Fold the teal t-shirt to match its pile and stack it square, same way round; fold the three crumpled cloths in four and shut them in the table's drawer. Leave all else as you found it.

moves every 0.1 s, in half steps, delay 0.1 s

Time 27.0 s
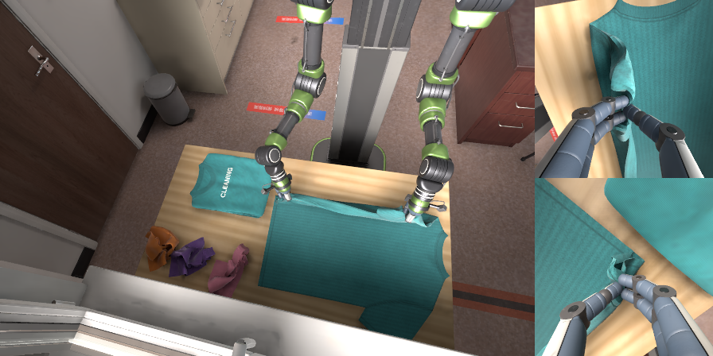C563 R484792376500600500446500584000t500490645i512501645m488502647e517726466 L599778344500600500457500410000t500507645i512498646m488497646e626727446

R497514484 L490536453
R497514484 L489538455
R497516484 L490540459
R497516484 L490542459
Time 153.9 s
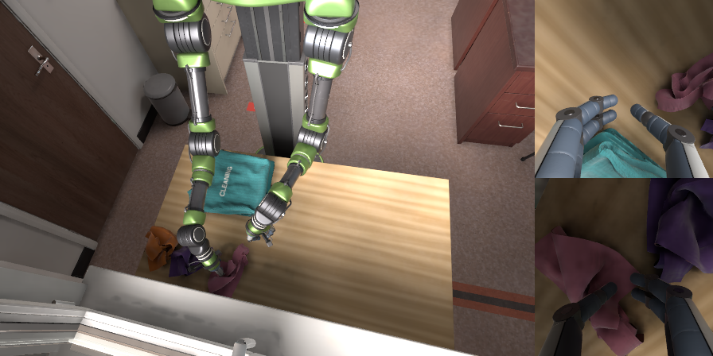C563 R417801307500600499446500584018t500482646i512517647m488517646e415733408 L463786332500600500411500453018t500518646i512483647m488483647e516747416

R501524502502502501500
R501524504
R501518504
R501510502
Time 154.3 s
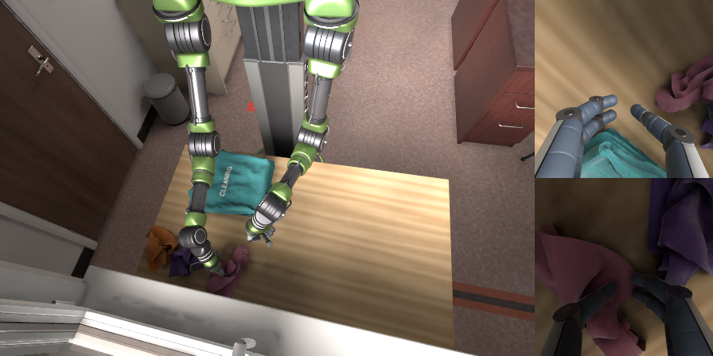C563 R417804307500600501446499584018t500482646i512517647m488517646e415732407 L463786332500600500411500453018t500518646i512483647m488483647e516747416

R501506502
R501506502
hold
hold
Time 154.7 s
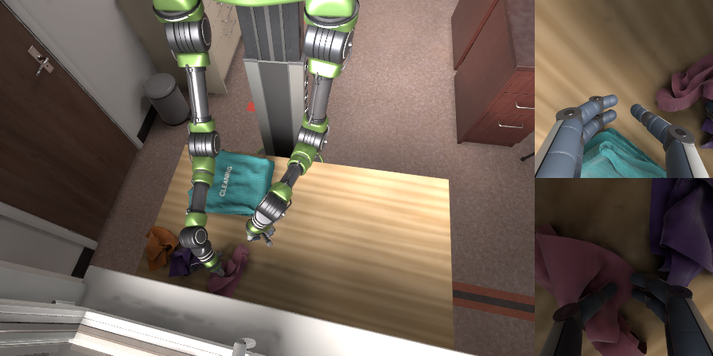C563 R417805307500600500446499584017t500483645i512517646m488517646e415732406 L463786332500600500411500453018t500518646i512483647m488483647e516747416

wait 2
Rt500504500i500495500m500496500
hold
R499504504t500504500m500496500
Rt500504500i500496500m500496500
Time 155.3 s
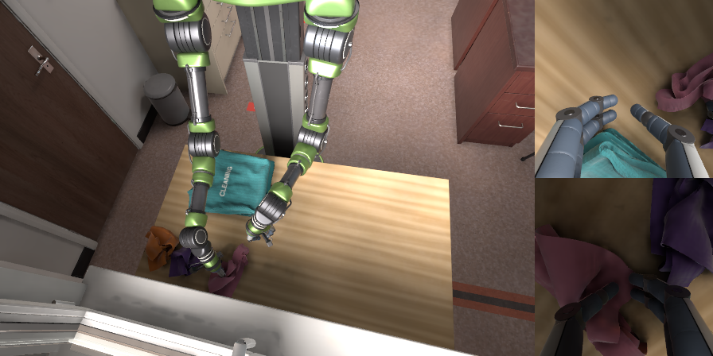C563 R417805307499600500446499584012t500485645i512514646m488515646e415732406 L463786332500600500411500453018t500518646i512483647m488483647e516747416

Rt500504500i500496500m500496500
Rt500504500i500496500m500496500
Rt500504500i500496500m500496500
Rt500504501i500496501m500496501
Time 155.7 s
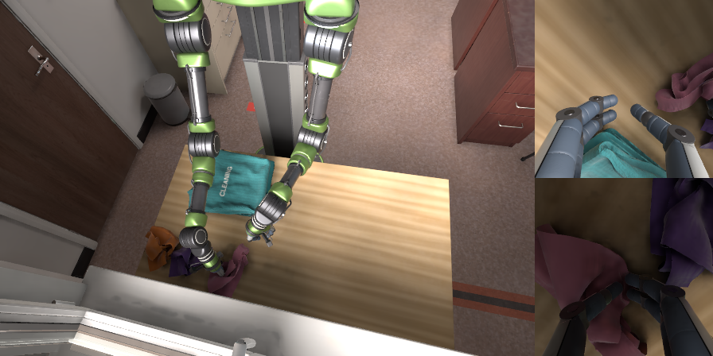C563 R417805307499600500446499584002t500490645i512510646m488510646e415732406 L463786332500600500411500453018t500518646i512483647m488483647e516747416

R501506504i500496501m500496501
Rt500504500i500496500m500496500
R501506504t500505500i500494500m500494500
Rt500501500i500494500
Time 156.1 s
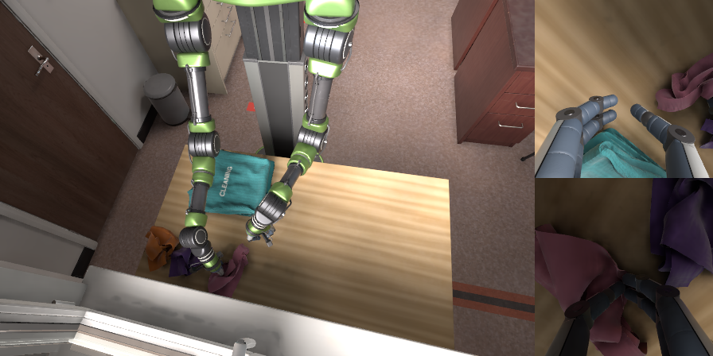C563 R417805307499600500446500584000t500493646i512506647m488506647e415732406 L463786332500600500411500453018t500518646i512483647m488483647e516747416

R499506504t500502499i500497499m500496499
Rt500514493i500489495m500489495
R499506504t500526485i500481489m500481489
Rt500533478i500475485m500475485
Rt500529480
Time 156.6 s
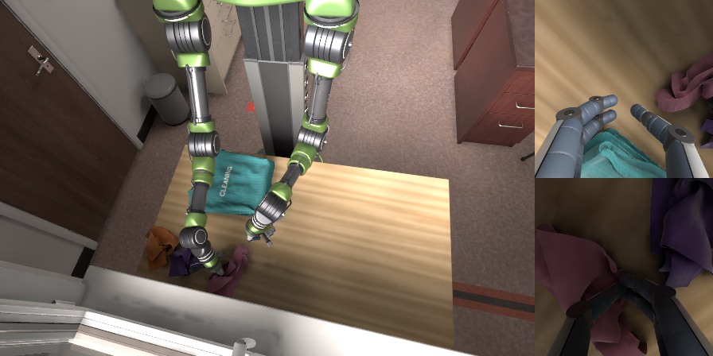C563 R417805307499600500446499584000t500496645i512502647m488504647e415732406 L463786332500600500411500453018t500518646i512483647m488483647e516747416

hold
hold
R501504504
hold
R501506504
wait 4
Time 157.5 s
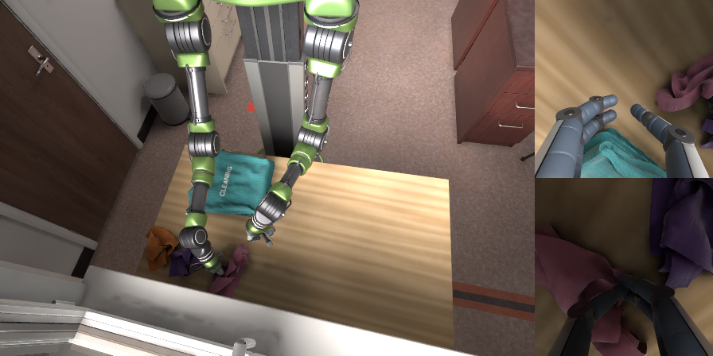C563 R417805307499600500446499584000t500497644i512500646m488504647e415732406 L463786332500600500411500453018t500518646i512483647m488483647e516747416

R502492506498500501500 L514498504
R504474507 L530494510500498500500
R505450509496500499500 L553490515500496500500
R507426510496498499500 L571486520
R508416512494498500500 L583486525500496500500
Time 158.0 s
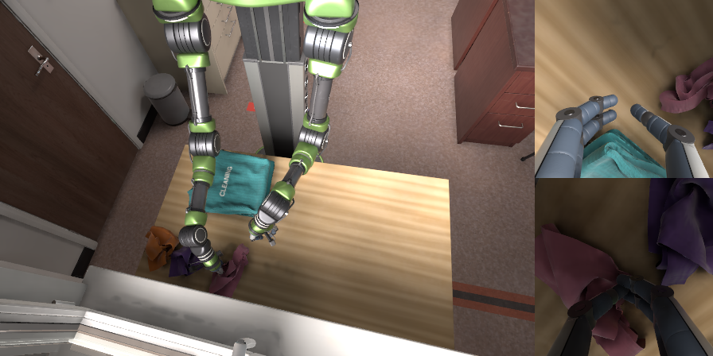C563 R417802307499600499446500584000t500498644i512499645m488503646e415733408 L467786333500600500412500453018t500518646i512483647m488483647e518748418

R508414512 L587486525499496498500
R507420515494500502500 L587486525499496498500
R505422515492500502500t500526482 L585488524499496498500
R505424517490500501500 L585488524500496500500
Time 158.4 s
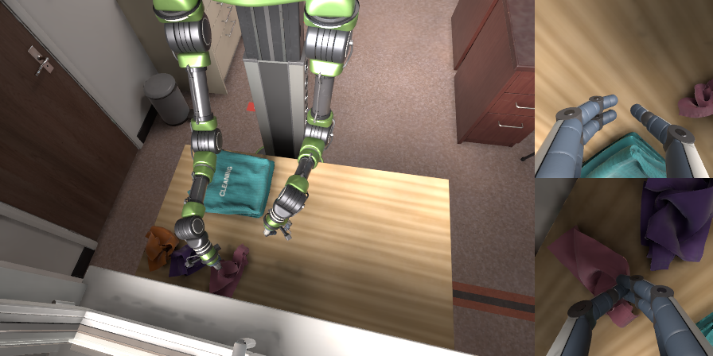C563 R418788309499600496446503584000t500499643i512499645m488504647e416736412 L481784336500600500413500451018t500518646i512483647m488483647e523750425

R505424517488500502500i500481488 L585488526502496499500
R506424519488500502500 L586488528502496499500
R506426519490500503500 L585488526
R506426519490500503500 L585490526500496500500
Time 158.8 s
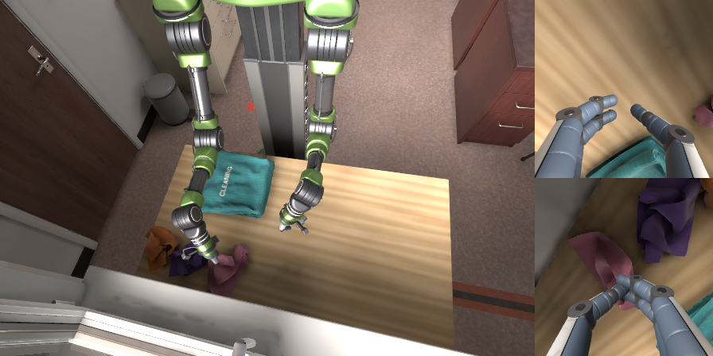C563 R419776312498599489446508584000t500499643i512499645m488504647e417739417 L495782340500600500414500449018t500518646i512483647m488483647e526750431

R507428517490500503500 L585488524
R507426517490500503500 L585488526499496498500
R505428517490500503500 L583488525
R505436515492500500500 L572490522
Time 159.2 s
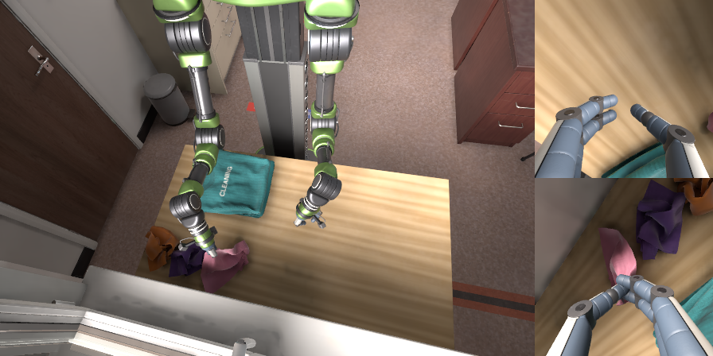C563 R420764314497599484445512583000t500499643i512499645m488504647e417740419 L509780344500600500415500447018t500518646i512483647m488483647e528751436

R504452513494500500500 L556492518500498500500
R502470508 L533494511
R502486506498500501500
L503498503
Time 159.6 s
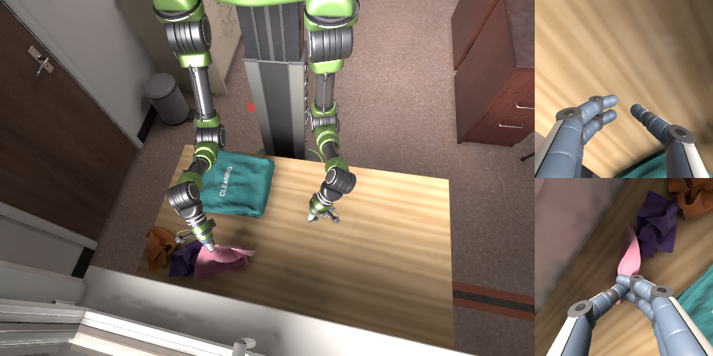C563 R421755316496598480445515582000t500499643i512499645m488504647e418740420 L519779347500600500416500446018t500518646i512483647m488483647e528751439

R499498502
hold
L501500502
hold
